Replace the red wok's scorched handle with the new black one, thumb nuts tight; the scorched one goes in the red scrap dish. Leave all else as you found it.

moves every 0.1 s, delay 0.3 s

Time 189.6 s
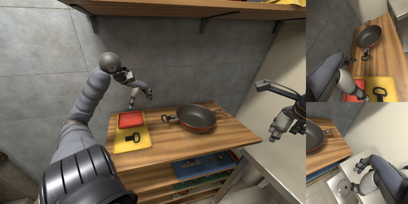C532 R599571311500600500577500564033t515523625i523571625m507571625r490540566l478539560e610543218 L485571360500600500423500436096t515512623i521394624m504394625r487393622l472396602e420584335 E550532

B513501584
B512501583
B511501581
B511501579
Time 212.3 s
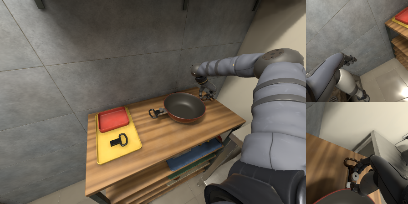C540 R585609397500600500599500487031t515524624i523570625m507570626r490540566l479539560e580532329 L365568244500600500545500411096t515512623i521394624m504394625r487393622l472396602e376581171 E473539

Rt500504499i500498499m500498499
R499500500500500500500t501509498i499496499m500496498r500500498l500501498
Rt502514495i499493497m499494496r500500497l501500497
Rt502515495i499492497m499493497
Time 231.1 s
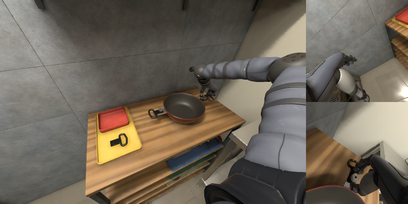C540 R586609396500600500597500523031t515524624i524570625m507570626r490540566l478539560e592531322 L365568244500600500545500411096t515512623i521394624m504394625r487393622l472396602e376581171 E473539

Rt500504500i500496500m499500500
Rt500503500i500497500m500501500
R500500500t500504500
Rt500503499m500497499
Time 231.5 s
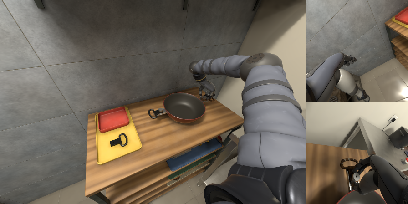C540 R585608396500600500596500473021t515528624i524564626m507565625r490540566l478539560e580534329 L365568244500600500545500411096t515512623i521394624m504394625r487393622l472396602e376581171 E473539

Rt500507498i499496499m500494499r500500497l501501498
Rt500505498m500495499
Rt501507498i499496498r500500497l501501497
R501501499t501509497i499496498m500496498r500500497l501500497
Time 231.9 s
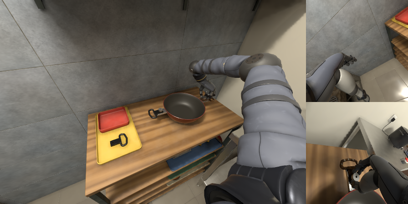C540 R585608397500600500596500473019t515530624i524562626m506565625r490540566l478539560e580534329 L365568244500600500545500411096t515512623i521394624m504394625r487393622l472396602e376581171 E473539

Rt501510497r500500497
Rt500511497i499495499m499495498r500500497l500500498
Rr500500497l500500498
Rl500500498
R500500500500486500500r500501497l500501498
R500500500500464500500t501513496i499494498m500494498l500501498
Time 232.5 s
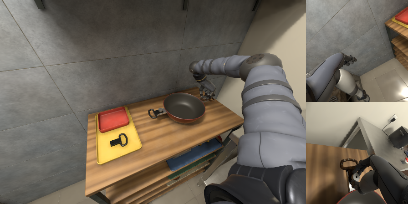C540 R585609396500600500596500473017t516531624i523561625m506564625r490540560l479540555e580534329 L365568244500600500545500411096t515512623i521394624m504394625r487393622l472396602e376581171 E473539

R500500499500450500500t500510498i500496499m500495499
R501500499500447500500t500511497i499495499r499501499l500501499e548502467
R501500500500446500500t500513496i499495498m500495498l500501499
R500501500501446500500t500515495i499494498m500494498r499501499
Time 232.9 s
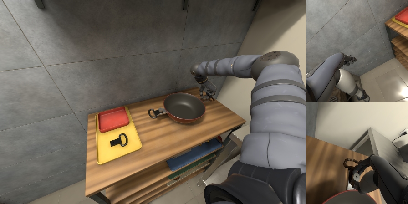C540 R585609396500600499598500519016t516531624i523560625m506563625r490541557l479541552e591531322 L365568244500600500545500411096t515512623i521394624m504394625r487393622l472396602e376581171 E473539

R500501500501449500500t500516495r500502499
R501500500500453501500
R501500501500457500500t499515495i499494498
R501501501501458500500
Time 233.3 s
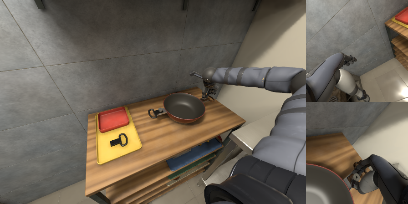C540 R585609396500600500562500579015t516531624i524560625m506563625r490542556l478542551e607537311 L365568244500600500545500411096t515512623i521394624m504394625r487393622l472396602e376581171 E473539

R501501501500458501500
R501501500500460500500
R501501500500463500500m500493497
R502501500500465500500e496476508
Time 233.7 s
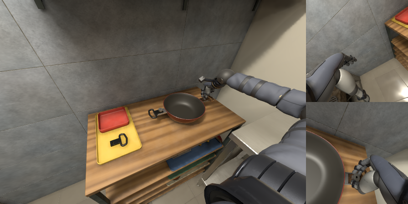C540 R585609396500600500500500600015t515531624i524560625m506563625r490543556l478542551e618556299 L365568244500600500545500411096t515512623i521394624m504394625r487393622l472396602e376581171 E473539

R502501500500465500500e491468513
R502501500500465500500
R502501501500466500500
R501499502500471500500
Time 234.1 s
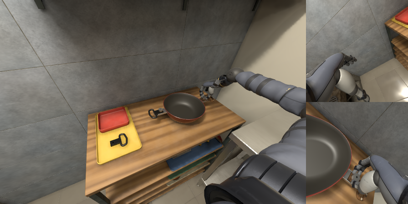C540 R585609396500600500447500584015t515531624i524560625m506563625r490543556l478542551e618555299 L365568244500600500545500411096t515512623i521394624m504394625r487393622l472396602e376581171 E473539

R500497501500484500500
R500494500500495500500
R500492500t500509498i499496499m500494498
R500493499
